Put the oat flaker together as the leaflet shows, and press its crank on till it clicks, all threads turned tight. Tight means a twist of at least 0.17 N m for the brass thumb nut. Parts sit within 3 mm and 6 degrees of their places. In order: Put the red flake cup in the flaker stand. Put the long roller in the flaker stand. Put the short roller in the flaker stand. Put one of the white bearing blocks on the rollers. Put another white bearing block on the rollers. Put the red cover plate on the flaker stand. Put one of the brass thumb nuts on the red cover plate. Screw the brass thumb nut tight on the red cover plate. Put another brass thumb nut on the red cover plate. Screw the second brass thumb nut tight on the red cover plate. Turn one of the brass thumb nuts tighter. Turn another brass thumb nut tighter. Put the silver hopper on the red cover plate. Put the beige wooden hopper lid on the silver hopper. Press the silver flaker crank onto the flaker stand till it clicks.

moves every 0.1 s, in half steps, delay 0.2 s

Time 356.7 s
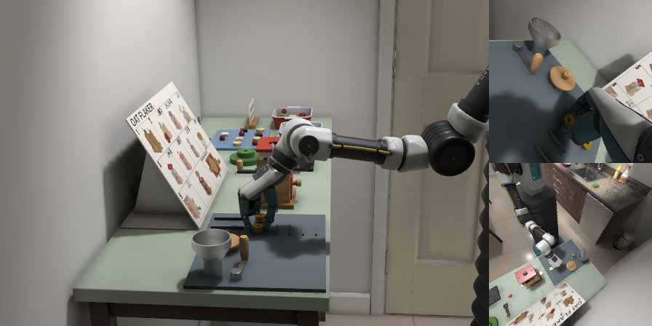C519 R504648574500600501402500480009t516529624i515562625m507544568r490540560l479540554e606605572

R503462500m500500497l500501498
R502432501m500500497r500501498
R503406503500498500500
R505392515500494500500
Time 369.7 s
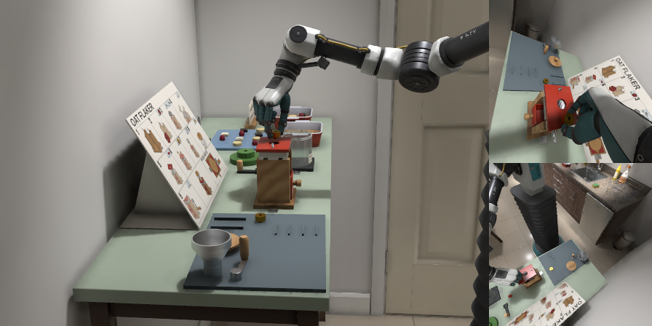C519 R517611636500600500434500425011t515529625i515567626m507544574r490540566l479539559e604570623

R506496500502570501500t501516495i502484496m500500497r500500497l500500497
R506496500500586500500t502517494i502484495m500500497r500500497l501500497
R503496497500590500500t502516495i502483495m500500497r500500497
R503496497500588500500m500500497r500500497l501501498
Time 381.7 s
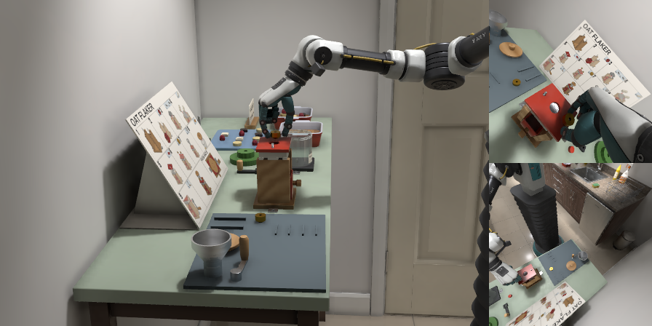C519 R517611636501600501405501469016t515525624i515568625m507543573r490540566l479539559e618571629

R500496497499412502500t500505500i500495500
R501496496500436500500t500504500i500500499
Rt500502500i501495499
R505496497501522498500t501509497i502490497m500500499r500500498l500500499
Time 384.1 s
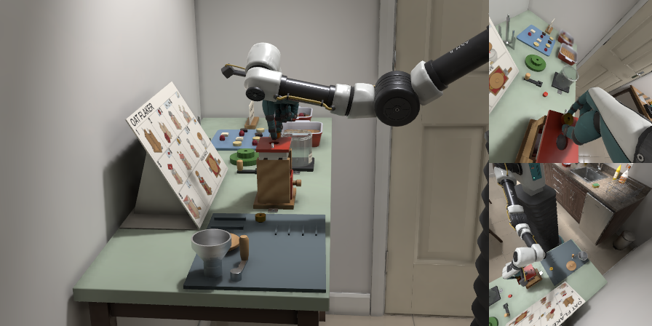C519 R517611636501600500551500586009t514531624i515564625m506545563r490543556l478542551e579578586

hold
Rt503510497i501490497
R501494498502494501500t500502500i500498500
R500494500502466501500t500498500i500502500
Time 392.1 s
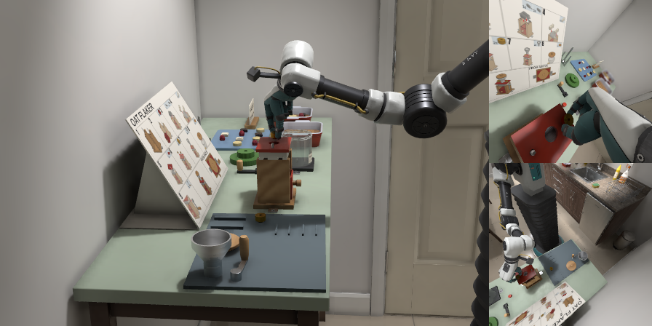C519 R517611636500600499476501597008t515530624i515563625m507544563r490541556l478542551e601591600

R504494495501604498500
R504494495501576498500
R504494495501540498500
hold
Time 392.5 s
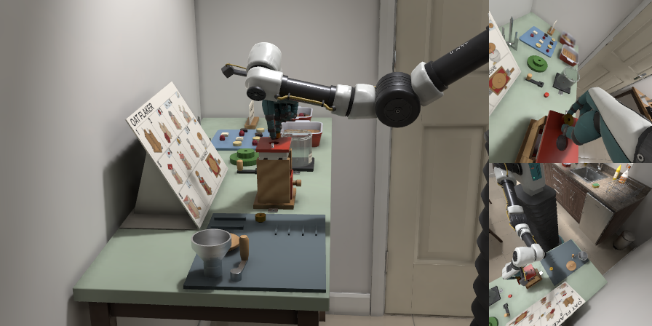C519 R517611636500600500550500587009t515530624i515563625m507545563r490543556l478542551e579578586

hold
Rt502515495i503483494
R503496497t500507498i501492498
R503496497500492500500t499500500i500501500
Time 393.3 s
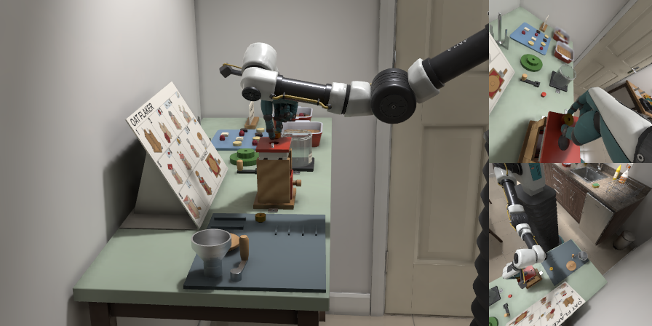C519 R517611636501600500541500591012t515529624i515566626m507545563r490543556l478542551e580579586

R504496498499390502500m500499505r500499502l500499501
R504496498502388501500m500498507r500498506l501498506
R503494497502388501500m499499507r500499504l500499504
R501494498500388500500m499500503r500497504l500499503
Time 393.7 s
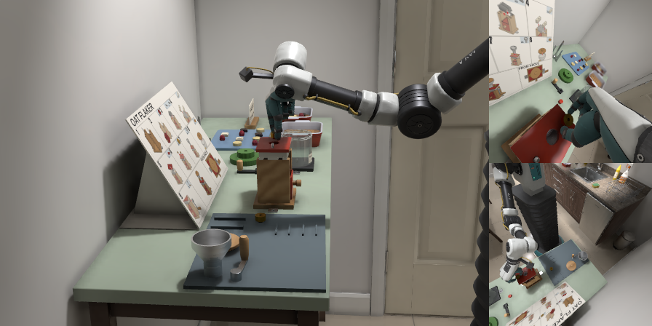C519 R517611636500600500473500596015t515526624i515568626m507544566r490542557l478541551e596590596

R500494497497388500500m500500502r500498504l501499503
R500496497497388500500m500500502
R501496498499394502500m500500502l501499502
R501494498499406502500m500500502r500500502l500500502
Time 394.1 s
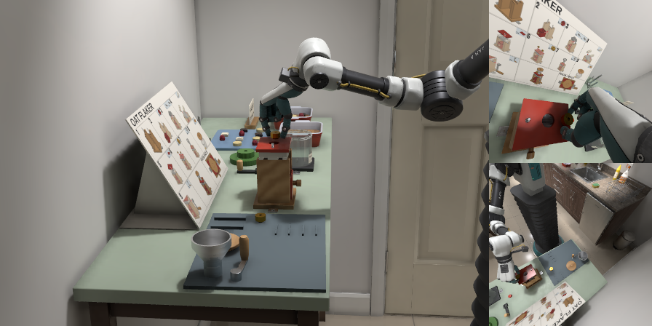C519 R517611636501600501409501542015t515526624i515568626m506543571r490539564l479539557e618583621

R500494500497414500500r500501502
R500494500497416500500m500501502
R499496502499418502500
R500496503499418502500t500504500i500494500
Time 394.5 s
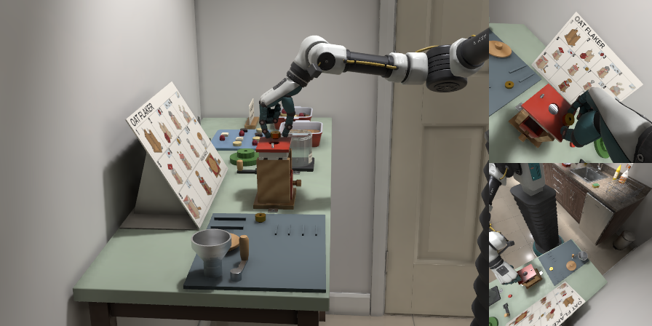C519 R518611636501600501401501488015t515526624i515569626m507542573r490540566l478539559e621573629

R500496500499414502500
R500496497500414500500t500504500i500496499
R502496494500436500500t499504500i500499499
R504496493500472500500
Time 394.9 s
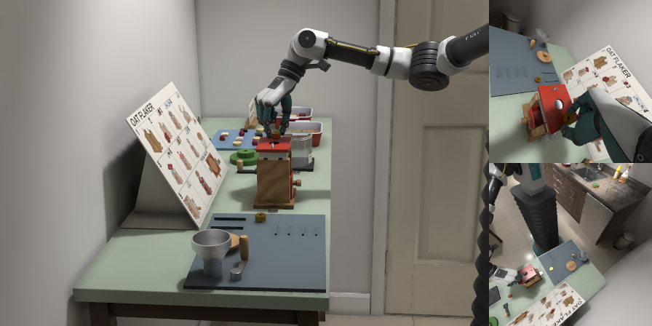C519 R517611637500600500427500431011t515529624i515566626m506543574r490540566l478539559e606570624

R507496498500522500500t500505499i501493499
R506496500501562498500t501511497i502486497m500500497r500500497l501501498
R506496500501584498500t502517494i503481494
R504496498502588501500t503515495m500500497r500500497l501501497
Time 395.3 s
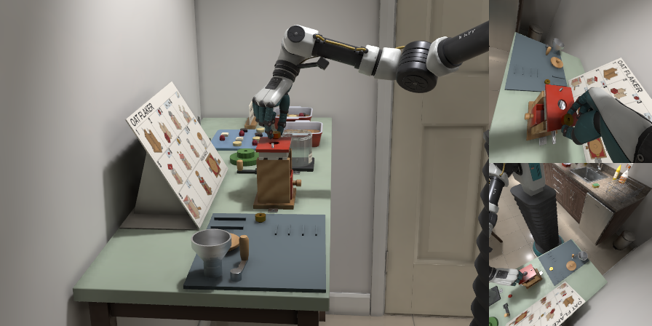C519 R517611636500600500429500430010t514530624i515565626m506544574r490540566l478539559e603570622

R503496497500586503500m500500497r500500497
R503496497500584503500m500500497l500500498
R503496497500586500500m500500497r500500497l500500498
R501496496500590500500m500500497l500500498
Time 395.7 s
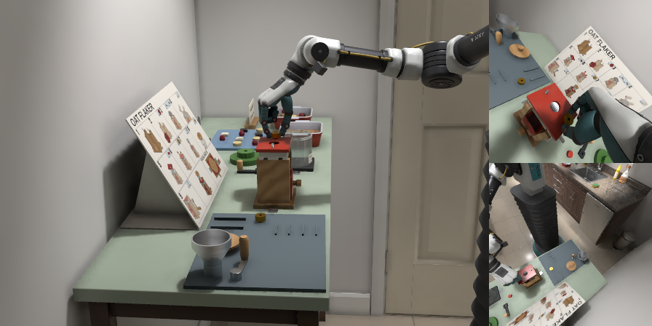C519 R517611636500600500402500480008t515531624i515564626m507544570r490540562l479540556e618571630

R501496496502598501500m500500497r500501497l500501498
R503496497502608501500
R503496497503612500500m500500497r500501498l500501498
R501496498501616498500
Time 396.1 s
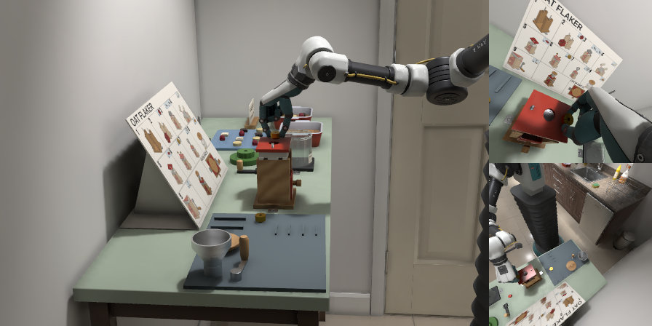C519 R517611636500600500409500541008t515531624i515564625m507544566r490541559l478541553e620580624

R500494497501614498500
R501494496501614498500t501515495m500501499r500501499l500501499
R503496497501614498500
R503494497501614498500
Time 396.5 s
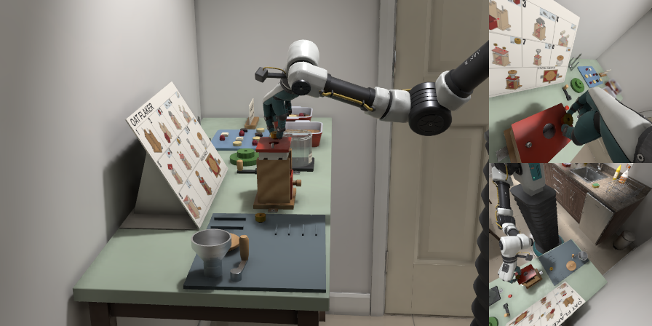C519 R517611636500600499462501592009t515530624i516563625m507544564r490541557l478541552e604591604

R503494497503608500500r499501499
R503494497503600500500
R504494495501568498500
R503494497501532498500t506516496
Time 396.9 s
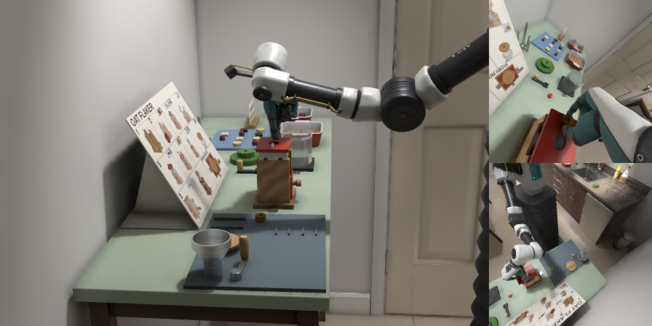C519 R517611636500600500535500594009t512529624i516563625m507545563r490543556l478542551e586584589

hold
Rt508516496i502484495
hold
R500494497t505510497i501491497
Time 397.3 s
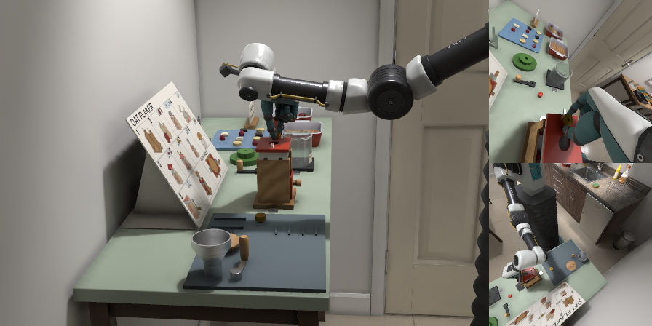C519 R518611636501600500555499584009t511530624i516562625m507545563r489543556l478542551e578576586

Rt501502500i501498500
Rt500498500i501502500
Rt500496500i500503500
Rt501494500i500505500m500500502r500499501l500499501
Rt502495500i499505499m500499506r501497503l501498504
Rt503497501i500504500m500500506r500498506l500499503
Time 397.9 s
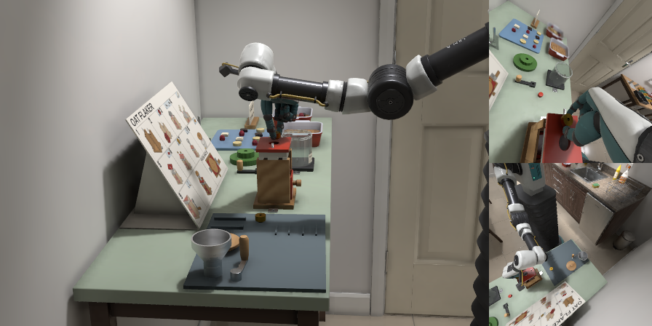C519 R517611636500600500554499584013t511528624i516565626m507545563r489543556l478542551e578576585

Ri500502500m499500506r500499504l501498505
Rt502500500m499499505r500500503l500500503
Rm500499504r500500502l500500502
Rm500500502r500500502l500500502
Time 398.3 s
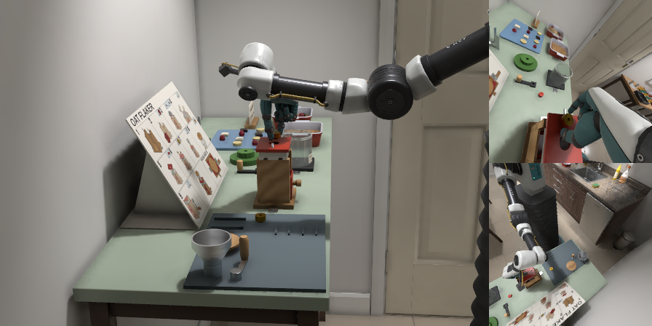C519 R517611636500600500554499584020t514523625i515571625m507544570r490540561l478540555e578576586

Rm500500502r500500502
Rr500500502
Rm500500501r500500502l501500501
R504488498500494500500r500500502
R504478498500484500500l501499501
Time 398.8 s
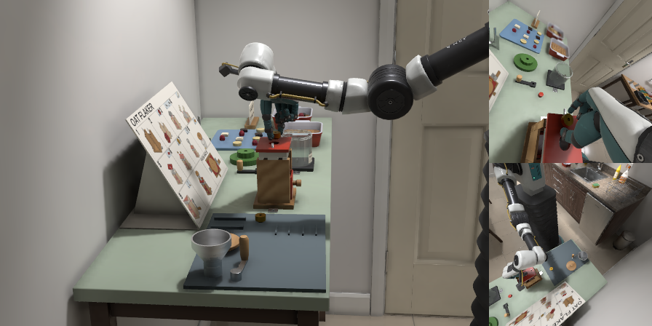C519 R517611636500600500554499584019t515523624i516571625m506543574r490540565l478540559e578576586

R503470500500478500500
R501468498500474500500
R503462497500470500500
R503456497500464500500t500498500i499501500
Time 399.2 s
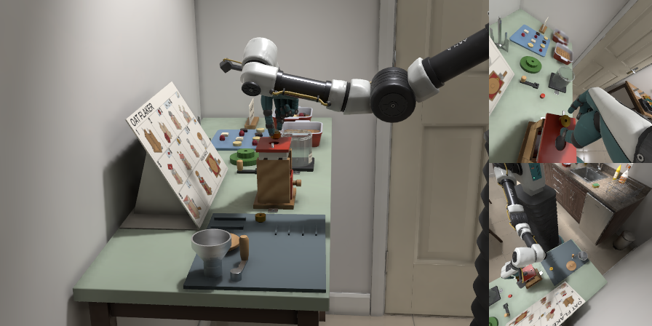C519 R517607636500600500545500589019t515523624i516571625m506543574r490540566l479539560e580578587

R501452490500460500500
R499454480500458500500
R496464468500460500500
R495476464500460500500
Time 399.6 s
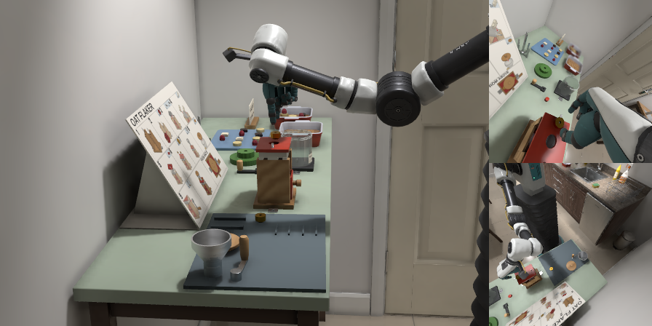C519 R517600635500600500521500598021t515521624i515572625m506543574r490540566l479539560e583581589

R493486459500458500500
R493492459499458502500
R492496458499458502500
R493500459500458500500
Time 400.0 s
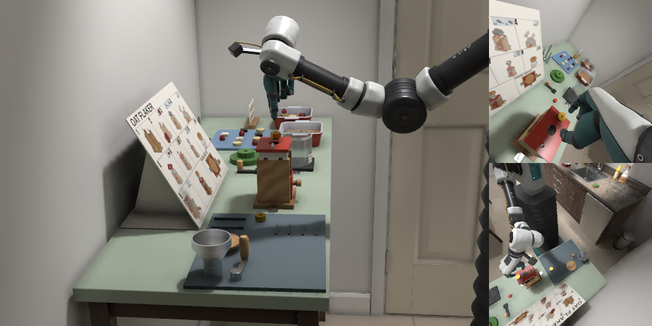C519 R515596628500600501493500600021t514521624i515572625m506543574r490540566l479539560e586585588

R493504459500458500500
R493506459500460500500
R492510458500458500500
R493514459500458500500
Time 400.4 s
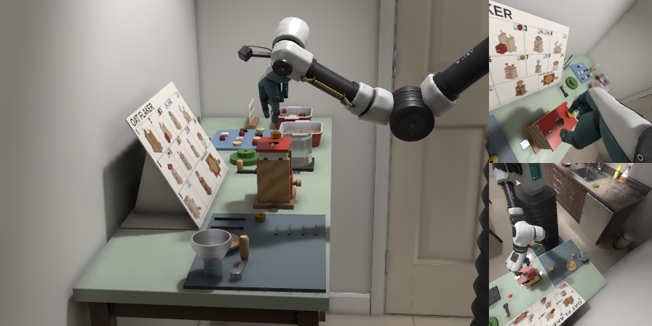C519 R513597620500600500465500594021t514521624i515572625m506543574r490540566l479539560e590589587

R493518459499458502500
R493520459499460502500
R493524459499460502500
R493530459500458500500
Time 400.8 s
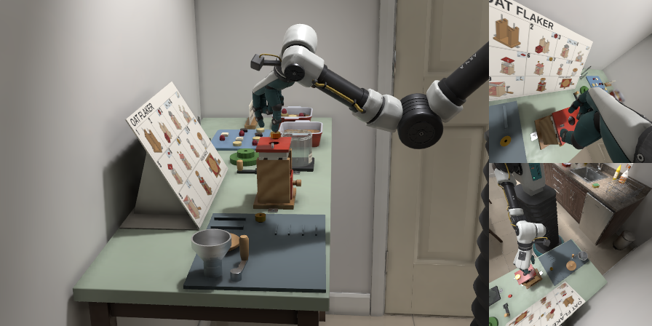C519 R511600613500600500440500580021t515521624i515572625m506543574r490540566l479539560e594593586

R493532459500458500500
R493536459500458500500
R493538459499458502500
R493542459499458502500
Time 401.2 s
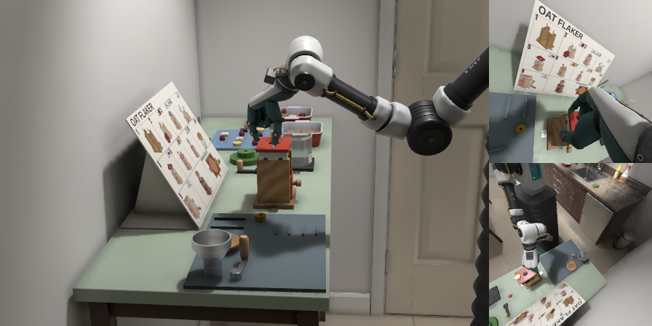C519 R509607605500600500420500560021t515521624i515572625m506543574r490540566l479539560e598597585

R493546459500458500500
R493550459502460501500
R493556459499460502500
R493558459499460502500
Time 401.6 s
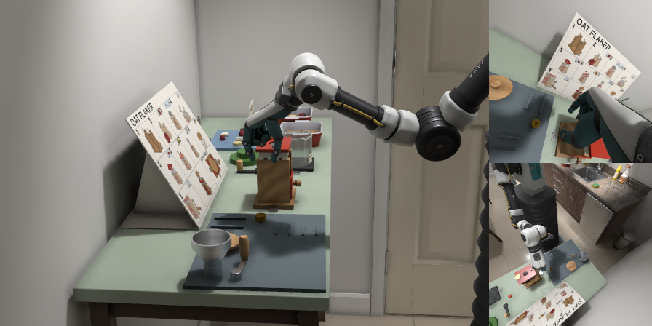C519 R508616597500600501406500535021t515521624i515572625m506543574r490540566l479539560e603600584

R495556466500466500500
R497548473500474500500
R499530486499486502500
R501510493499494502500
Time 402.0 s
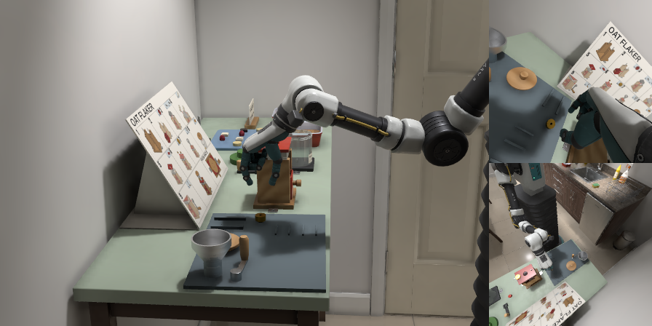C519 R506628590500600501401500511021t515521624i515572625m506543574r490540566l479539560e606603582

hold
hold
hold
hold
hold
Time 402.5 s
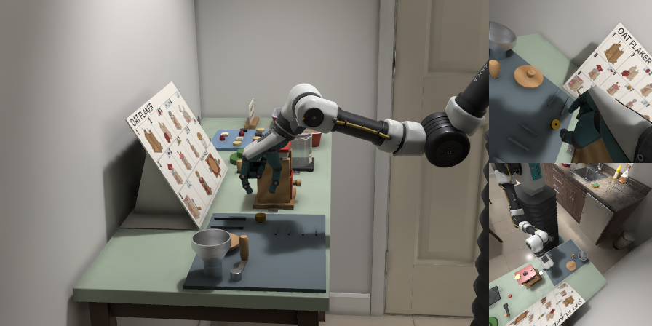C519 R506631589500600500400500506021t515521624i515572625m506543574r490540566l479539560e607603582

R500496500
hold
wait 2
R501522498
R501548498
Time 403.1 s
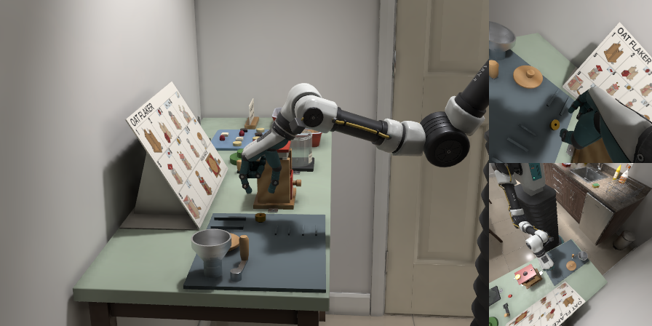C519 R505631589500600500400500506021t515521624i515572625m506543574r490540566l479539560e607603582

R503566497
R501562498502500501500
R501552498
R501538498
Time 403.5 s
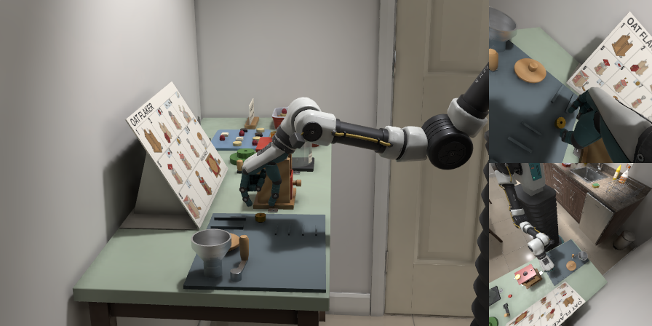C519 R505640589500600500400500506021t515521624i515572625m506543574r490540566l479539560e608604581

R501520498
hold
hold
Rt500505500i500495500
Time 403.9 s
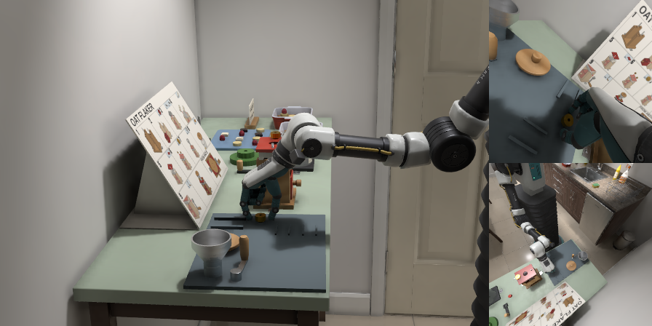C519 R505648589499600500400499506021t515521624i515572625m506543574r490540566l479539560e609605579

hold
Rt500505500i500495500
Rt500504500i500495500
Rt500504500i500495500
